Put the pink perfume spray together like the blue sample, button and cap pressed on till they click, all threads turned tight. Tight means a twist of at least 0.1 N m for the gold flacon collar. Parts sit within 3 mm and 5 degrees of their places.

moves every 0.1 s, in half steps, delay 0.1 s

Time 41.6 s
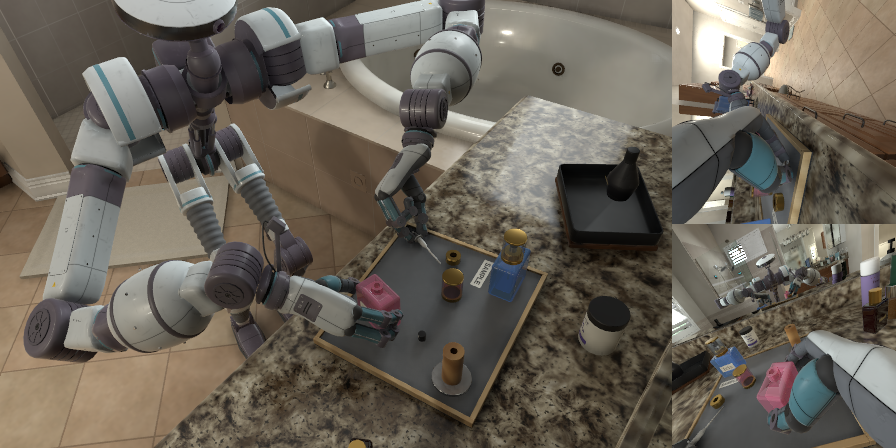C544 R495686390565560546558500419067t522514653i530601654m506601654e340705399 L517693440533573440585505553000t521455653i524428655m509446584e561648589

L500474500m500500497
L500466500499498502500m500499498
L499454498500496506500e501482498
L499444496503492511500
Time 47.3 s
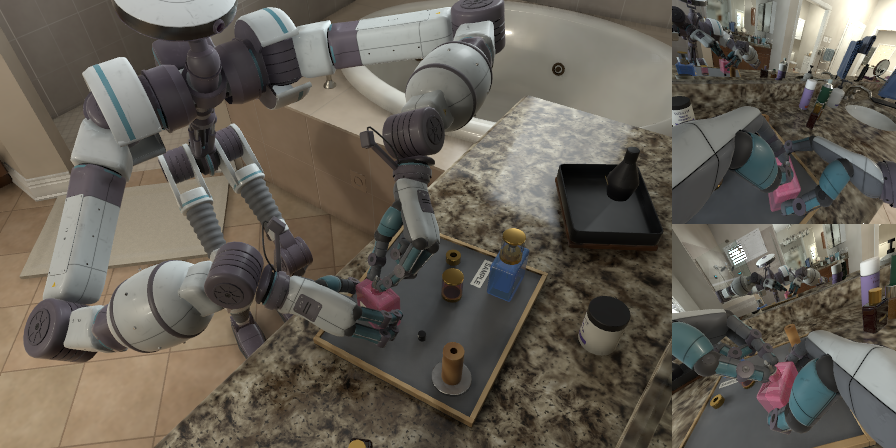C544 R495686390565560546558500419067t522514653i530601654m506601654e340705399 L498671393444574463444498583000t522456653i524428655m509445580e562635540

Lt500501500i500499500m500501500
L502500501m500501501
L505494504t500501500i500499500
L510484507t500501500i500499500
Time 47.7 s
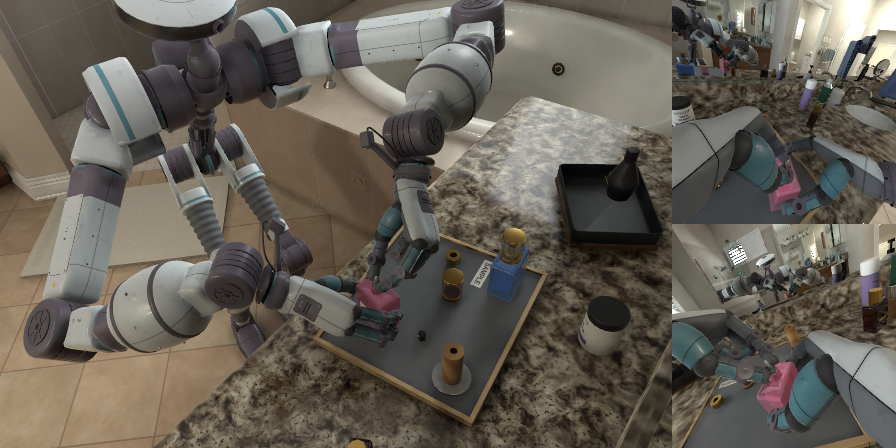C544 R495686390565560546558500419067t522514653i530601654m506601654e340705399 L498671393444574463444498583001t522457653i524427655m509445580e562635540

L522464517501500498500t500503500i500497500
L534448526502502494500t500507500i499494500m500500502
L551450539509504484500t500509500i499491500m500503505e501472540
L563466549514506473500t500511500i498489500m500501508e499464541
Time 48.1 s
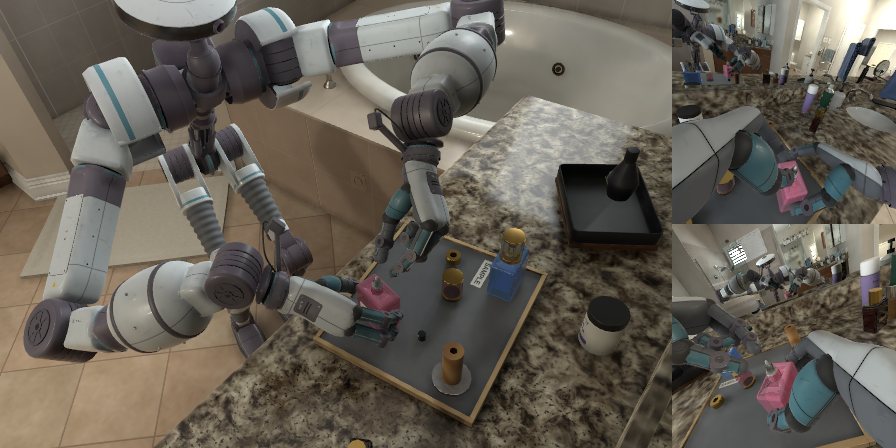C544 R495686390565560546558500419067t522514653i530601654m506601654e340705399 L504664397446576464444499583008t521462653i524422655m509446581e562633544

L568484554518508466500t500511500i499489500m500500505
L569498557519508464500i499493500m500500504
L567512556520508464500m500500503
L565524556520508464500m500499505e500488531
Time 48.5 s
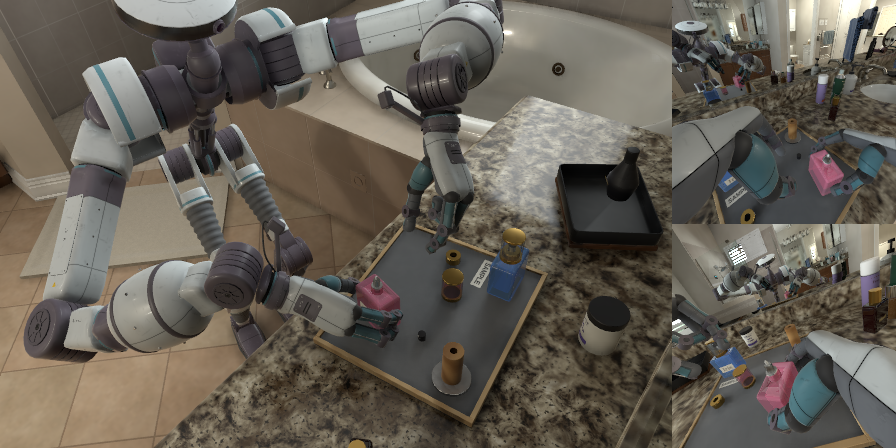C544 R495686390565560546558500419067t522514653i530601654m506601654e340705399 L519662409464590476448502586025t521473653i522410655m509447588e562628552

L560538552520508464500e499488527
L555550547519508464500
L545564538519506464500
L534574526518506466500
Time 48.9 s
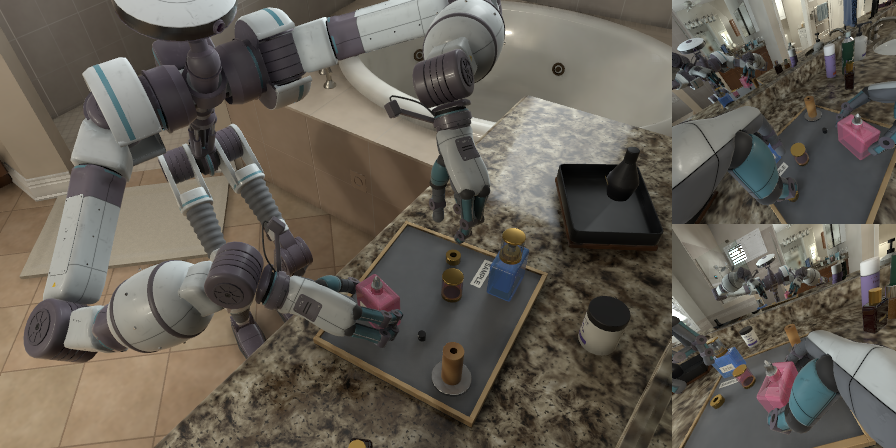C544 R495686390565560546558500419067t522514653i530601654m506601654e340705399 L532670420487599490454503588026t521474653i522410655m509446592e562627558

L517570515513504477500e501506490
L507554506e501506496
L502530501
L500512500
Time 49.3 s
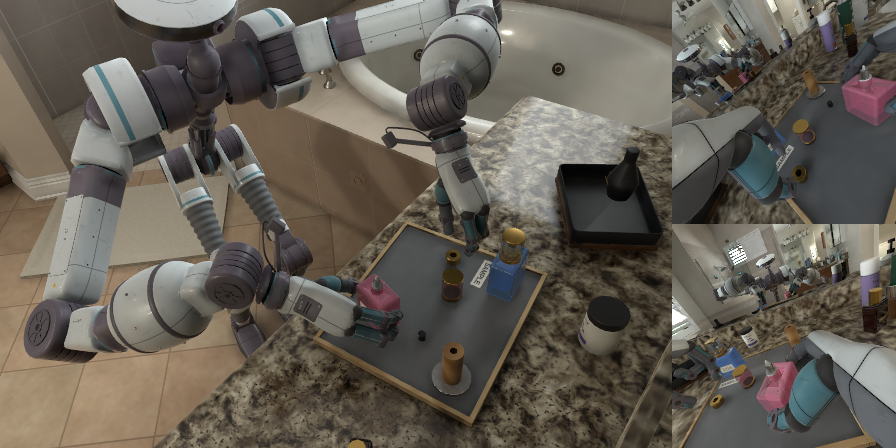C544 R495686390565560546558500419067t522514653i530601654m506601654e340705399 L536683423501600497456503590026t521474653i522410655m509446592e562628558

hold
hold
hold
L496508499501502498500
L490518497
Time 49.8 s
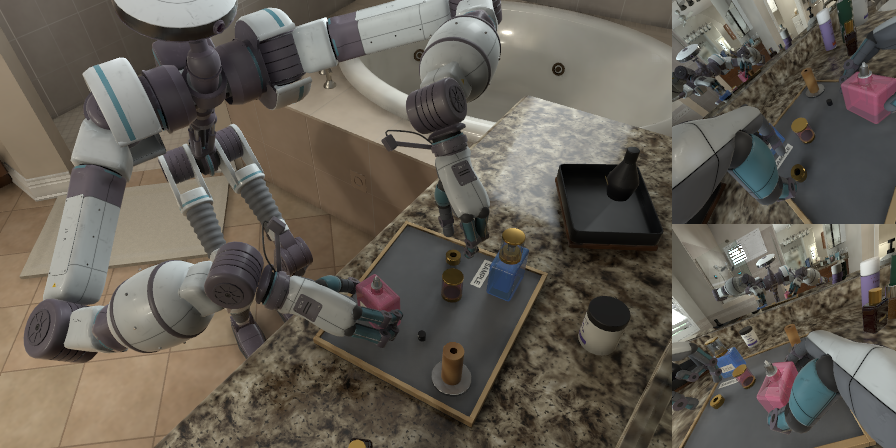C544 R495686390565560546558500419067t522514653i530601654m506601654e340705399 L536684423501600497456503590026t521474653i522410655m509446592e562629558

L488530497
L493534496
L496532499
L500524500
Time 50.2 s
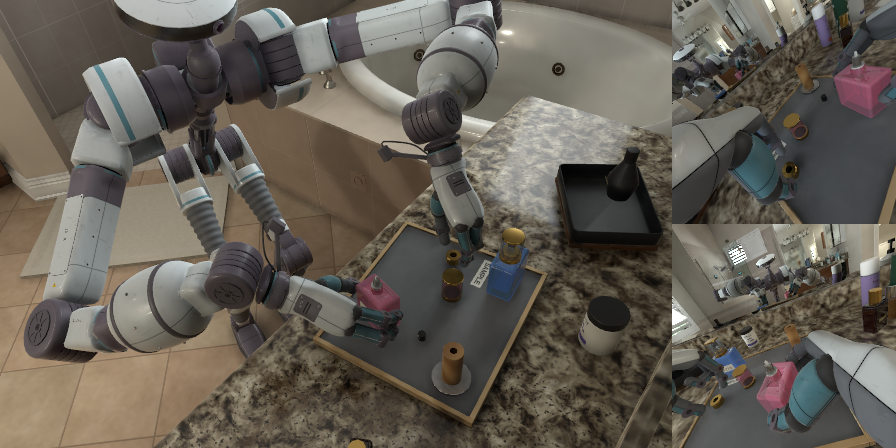C544 R495686390565560546558500419067t522514653i530601654m506601654e340705399 L534690423502600498457503590026t521474653i522410655m509446592e563631556

L500516500
L500510500
L500504500
hold
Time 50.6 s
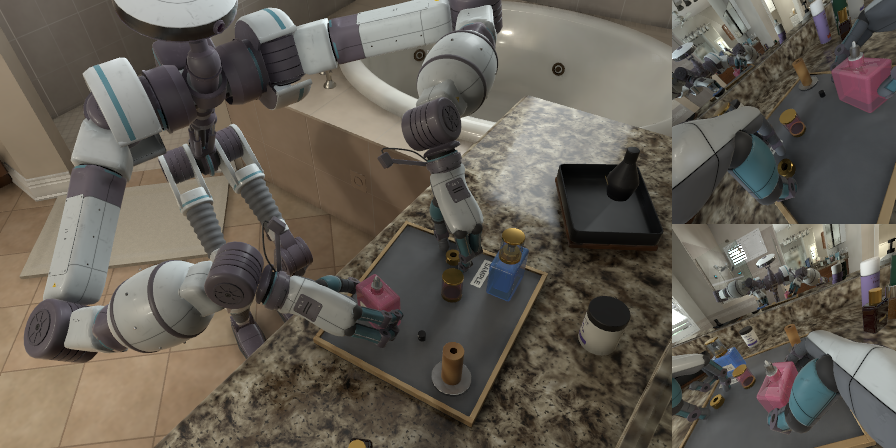C544 R495686390565560546558500419067t522514653i530601654m506601654e340705399 L534693423502600498457503590026t521474653i522410655m509446592e563632556

hold
L500500500t500496500i500504500
Lt500495500i500506500
Lt500495500i501506500
Lt500496500i501506500
Lt500496500i501506500
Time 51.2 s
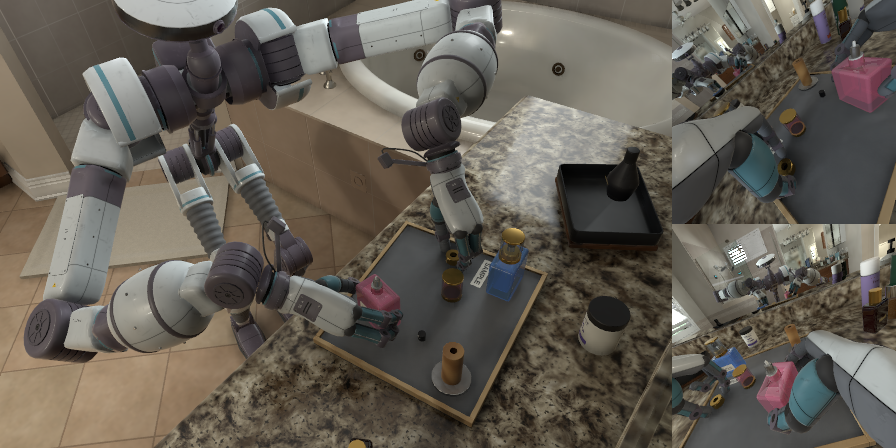C544 R495686390565560546558500419067t522514653i530601654m506601654e340705399 L534693423502600498457503590019t521470653i522415655m509446592e563633556

Lt500496500i501505500
Lt500496500i501505500
Lt500499499i500503499
Lt500494499i500507498m500500498
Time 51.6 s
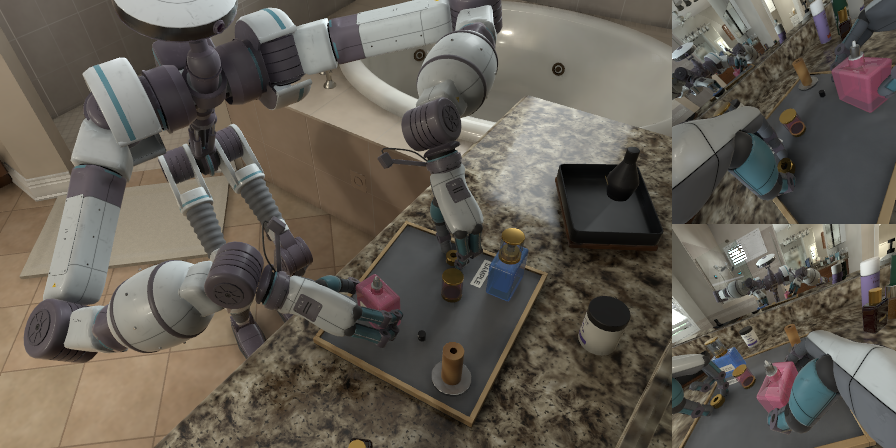C544 R495686390565560546558500419067t522514653i530601654m506601654e340705399 L534693423502600498457503590013t522466653i524420655m509446593e563633556

Lt501488497i502512496m500501496
L500496500t501486496i502513496
Rt499519498m500494499 L500486500t501486496i502513496m500500496
L498466499502504501500m500500496e498484501
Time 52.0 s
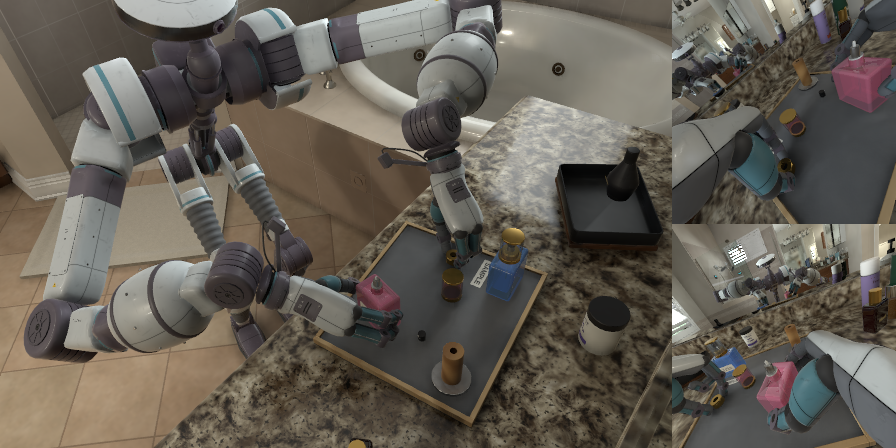C544 R495686390565560546558500419067t522514653i530601654m506601654e340705399 L534693423502600498457503590011t522466653i524422654m509446589e563632556

L497440497502508501500t501487497m500500496e496474501
L492422492500518500500m500500496e495472503
L485416487500528500500e494472498
L476424481500536500500m500500496e494472492
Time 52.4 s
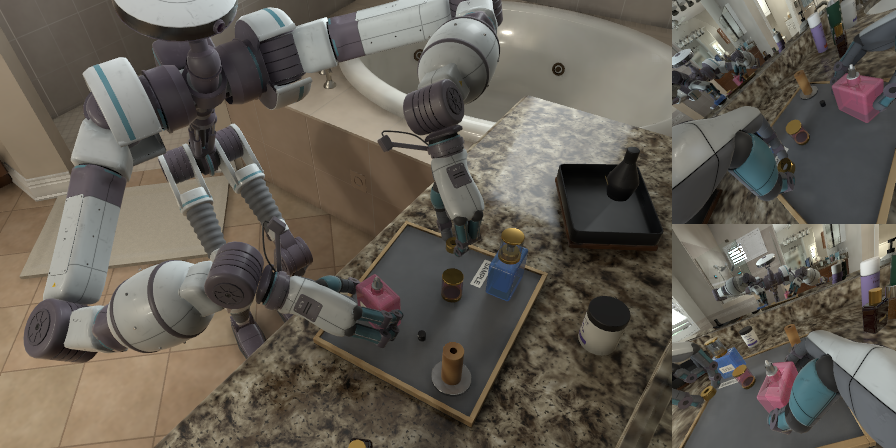C544 R495686390565560546558500419067t521514653i530601654m506602654e340705399 L533682422501600498462502593011t522465653i524422654m509446584e562628556

L468428472500538500500
L460436466500538500500
L453442460499538502500m500499498
L450452457499538502500
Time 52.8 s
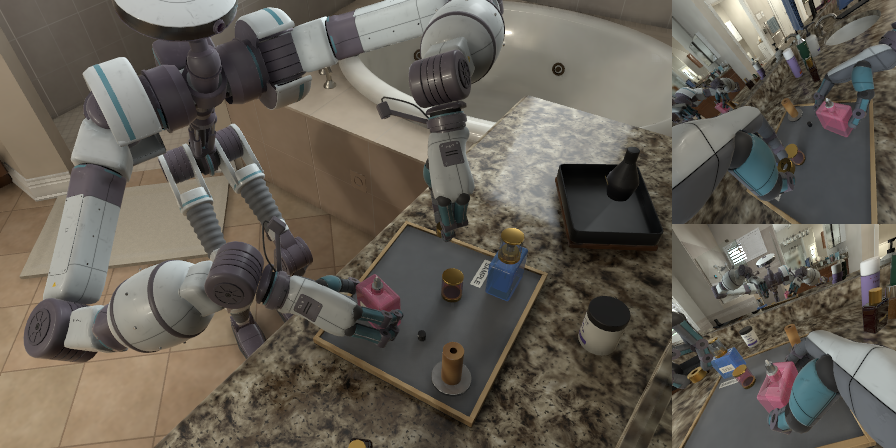C544 R495686390565560546558500419067t521514653i530601654m506602654e340705399 L527667417502600498488502599011t522465653i524422654m509446580e561623552

L445460453499538502500e488486439
L441468450500538500500e486484438
L438476447500538500500e485492429
L438484447499538502500e485500429
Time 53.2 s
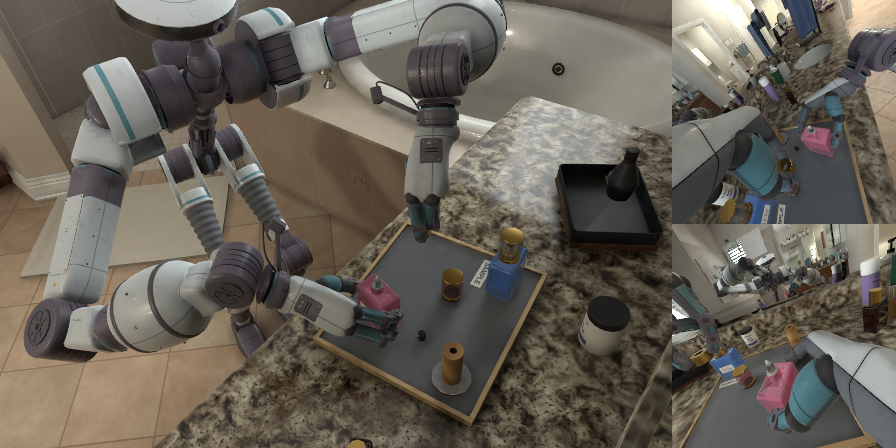C544 R495686390565560546558500419067t521514653i530601654m506602654e340705399 L516658408500600498515502599011t522465653i524422654m509445579e559620540

L436494447499538502500e482504424
L438504447499536502500e481510426
L441518450500532500500e481516428
L456526463500524500500
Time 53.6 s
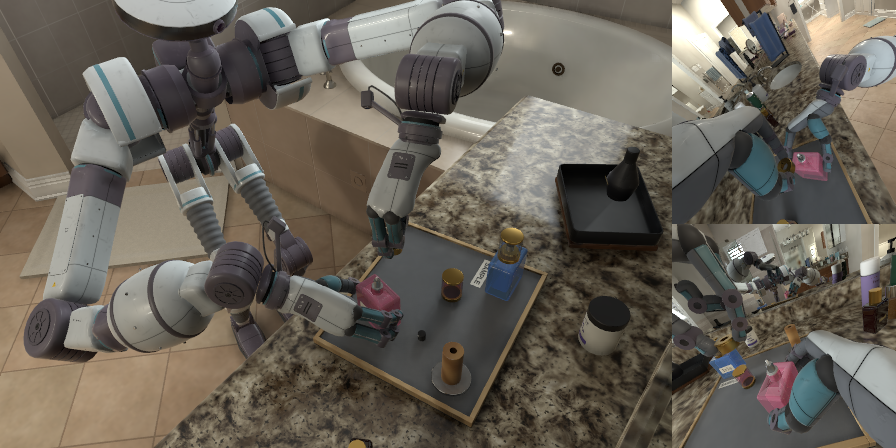C544 R495686390565560546558500419067t521514653i530601654m506602654e340705399 L502656397500600498541502591011t522465653i524422654m509445579e555620525

L476528481
L493518494
L498508499
hold
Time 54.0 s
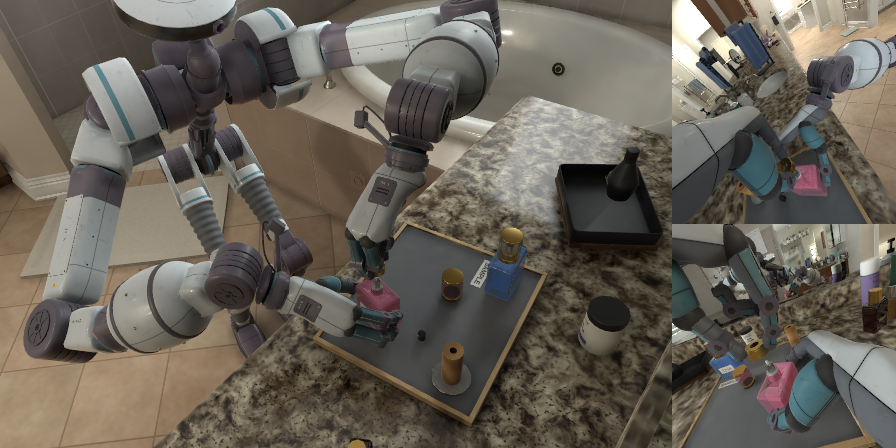C544 R495686390565560546558500419067t521514653i530601654m506602654e340705399 L496661391500600498551502586011t522465653i524422654m509445579e553623517

hold
hold
L500506500
L501514498
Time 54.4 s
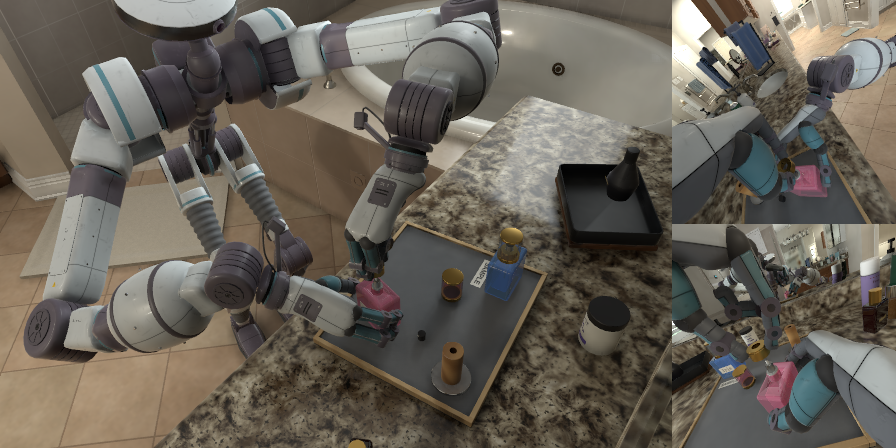C544 R495686390565560546558500419067t521514653i530601654m506602654e340705399 L496661391499600498550502586011t522465653i524422654m509445579e553624517

L501528498
L501536498
L500538500e503510503
Rt501519498 L498532499
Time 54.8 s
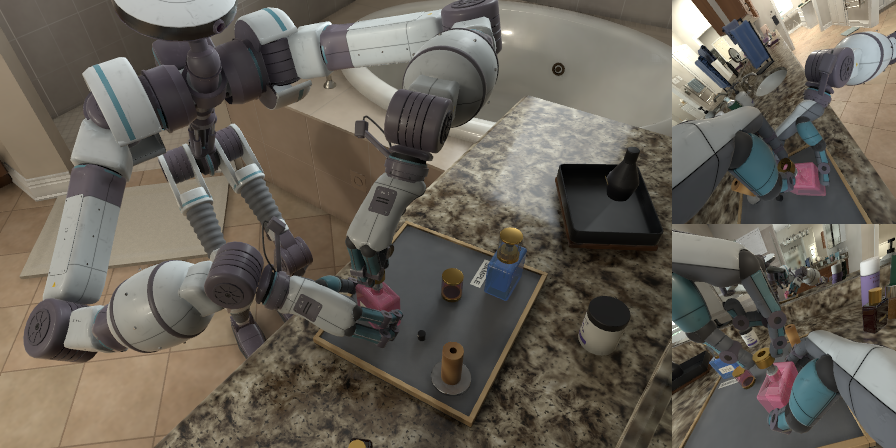C544 R495686390565560546558500419067t521514653i530601654m506602654e340705399 L496666391500600498550502586011t522465653i524422654m509445579e553626517

L500520500
L500512500
hold
L500502500
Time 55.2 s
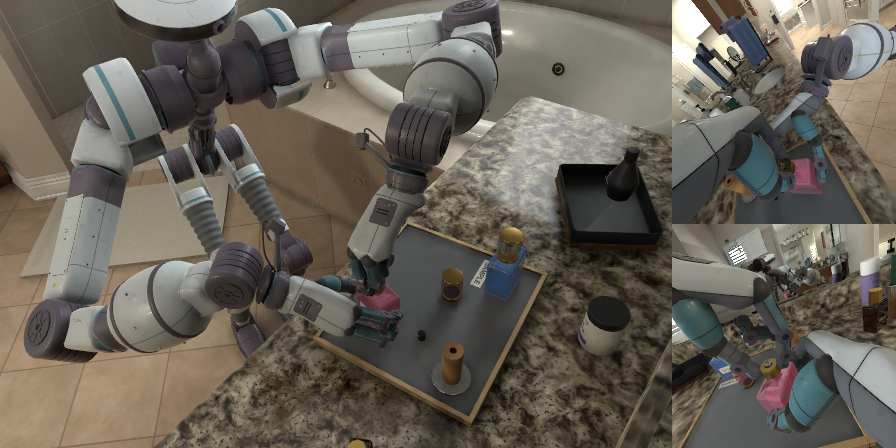C544 R495686390565560546558500419067t521514653i530601654m506602654e340705399 L496671391499600498550502586011t522465653i524422654m509445579e554627517

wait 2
Rt500509500i500494500m500497500
Rt499500500i500499500m500499500
Rt500499500i500501500m500501500
hold
Rt500499500i500501500m500501500
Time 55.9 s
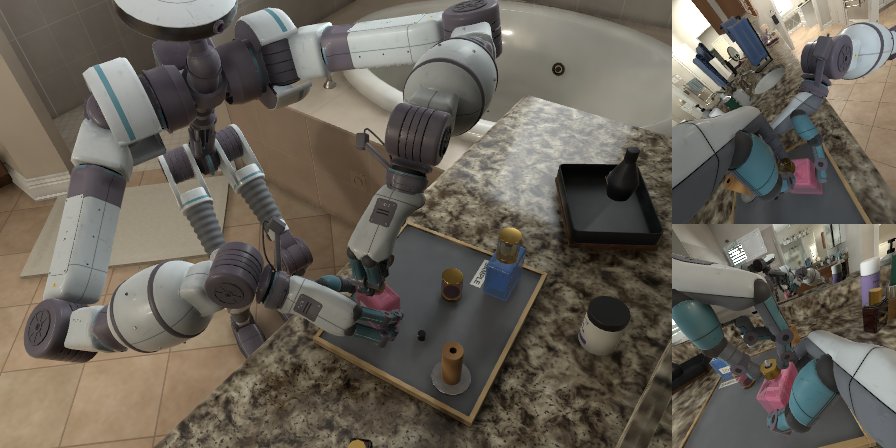C544 R495686390565560546558500419070t521512653i530602655m506602654e340705399 L496671391499600498550502586012t522466653i524422654m509445579e554628517

Ri500501500m500501500
Rt500495500i500505500m500505500
Rt500494500i500506500m500506500
Rt500496500
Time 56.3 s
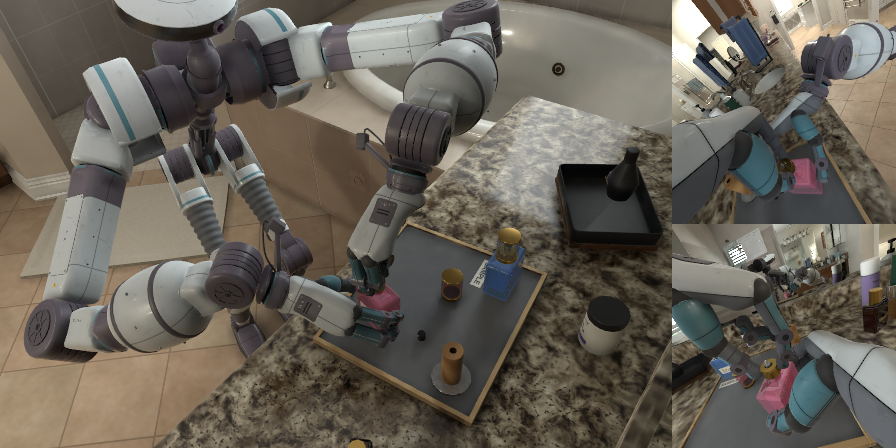C544 R495686390565560546558500419074t521510653i530604655m506605654e340706399 L496671391499600498550502586012t522466653i524422654m509445579e554628517

hold
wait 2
Rt500503500i500496500m500496500
Rt500505500i500495500m500495500
Ri500495500m500495500
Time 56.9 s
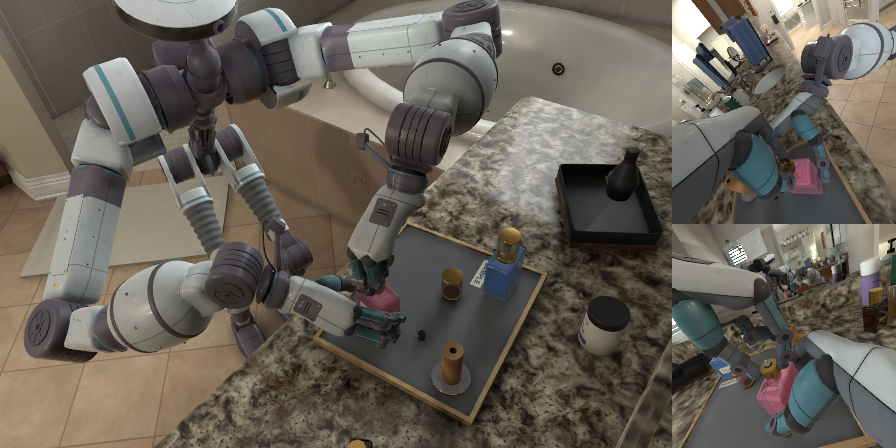C544 R495686390565560546558500419081t521507653i530608655m506608654e340706399 L496671391499600498550502586012t522466653i524422654m509445579e554628517

Rt500504500i500495500m500495500
Rt500503500i500495500m500495500
Rt500504500i500495500m500495500
Rt500502500i500498500m500499500
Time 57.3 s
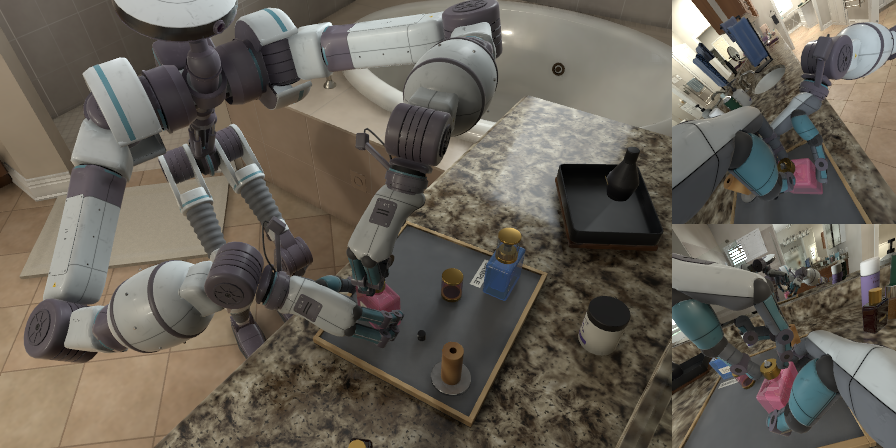C544 R495686390565560546558500419070t522512654i530601655m506601655e340706399 L496671391499600498550502586012t522466653i524422654m509445579e554628517

Rt500509500i500494500m500498500
Rt501516499i500490499m500495499
Rt501517499i500489499
Rt501518498i500487499m500492499
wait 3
Lt501493498i501507498m500500502
Lt500504500i500496500m500500503
Lt500505500i500495500m500500504
hold
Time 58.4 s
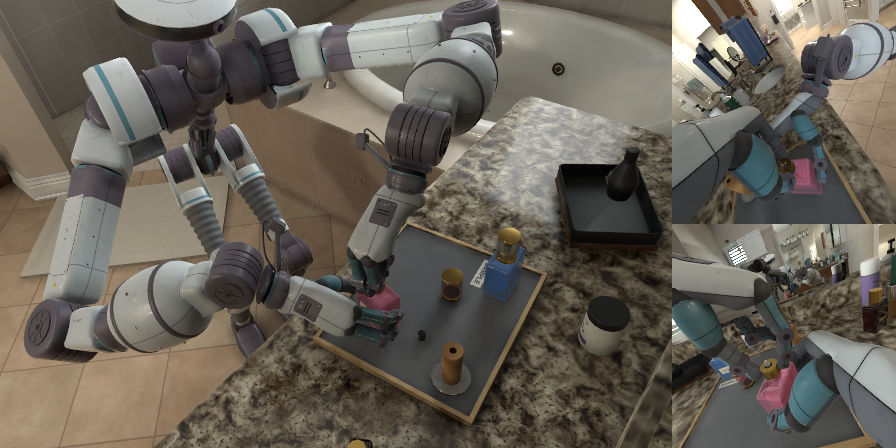C544 R495686390565560546558500418067t522514653i530600655m506601655e340706399 L496671391499600498550502586015t522468653i524420654m509445581e554628517

Lm500500503
hold
Lt500499500i500501500m500500502
Lt501493499i501507499
Lt501485497i501514497m500500501
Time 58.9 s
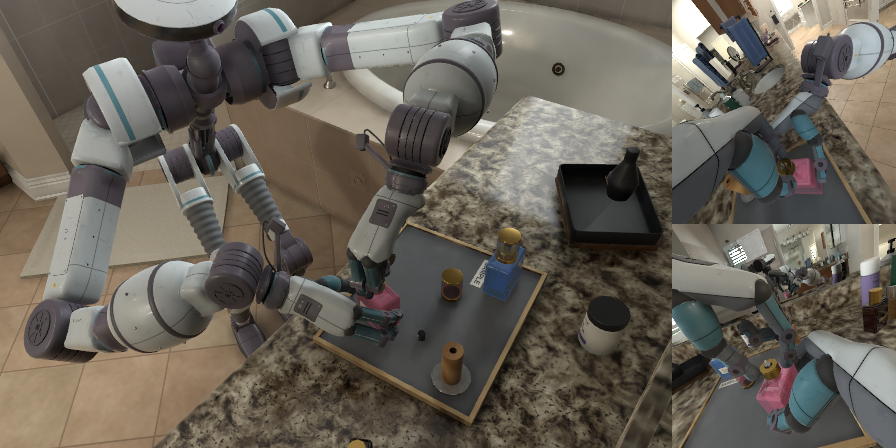C544 R495686390565560546558500419067t522513653i530600655m506601655e340706399 L496671391499600498550502586018t522470653i524418654m509445585e554628517

Lt501482497i502518496m500500501
Lt498483497i503517496
Lt497483496m500500501
Li504516495
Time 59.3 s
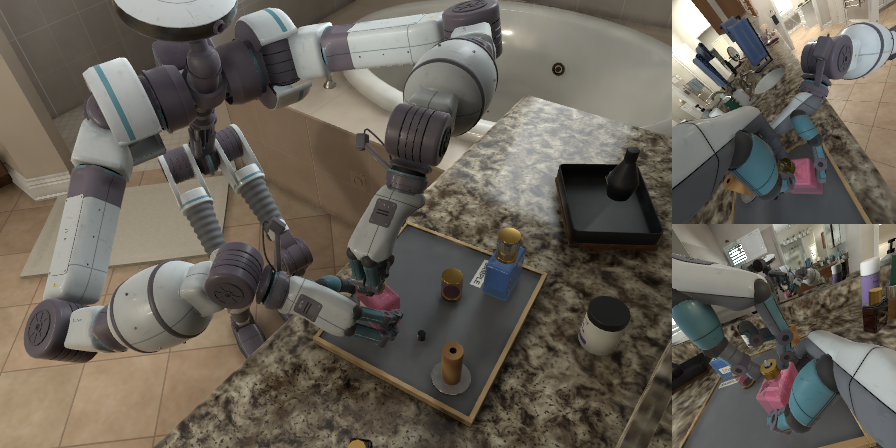C544 R495686390565560546558500419067t522513653i530600655m506601655e340706399 L496671391499600498550502586011t520466653i524423654m509445586e554628517

Lt498482495i505517494m500500501
Lt498480496i505518494
Lt498479496
Lt500479497i501518495
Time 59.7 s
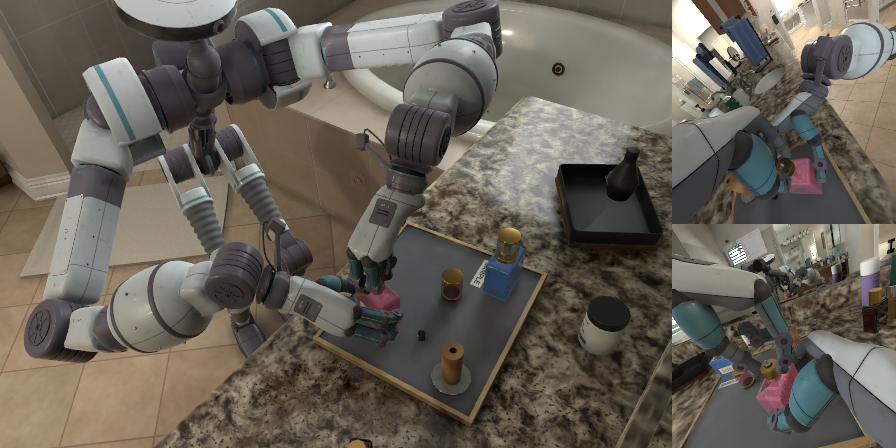C544 R495686390565560546558500418067t522513653i530600655m506601655e340706399 L496671391499600498550502586008t513464653i532425654m509445587e554628517

Lt502479497i500518495
Li499518495
Lt497497500i504502500
Lt496500500i505498500
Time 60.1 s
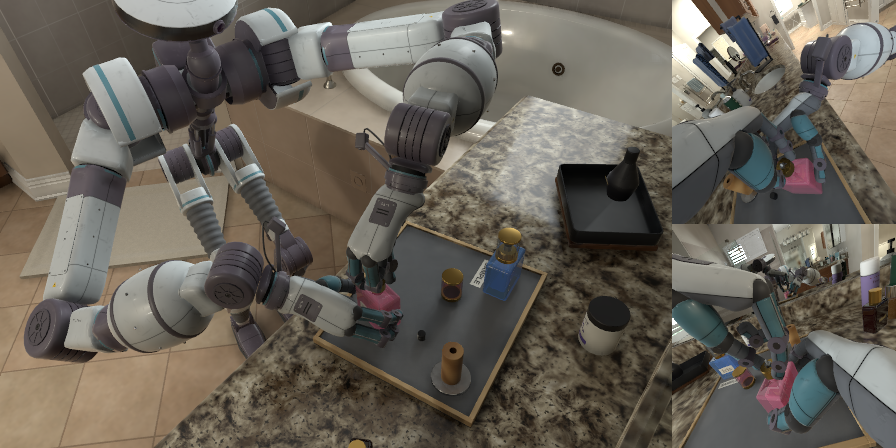C544 R495686390565560546558500418067t522514653i530601655m506601655e340705399 L496671391499600498550502586000t505458652i538431654m509445587e554628517

Lt497502500i504496500
L501502498t501505500i499494500
Lt509509500i492491500
Lt515509500i485491500
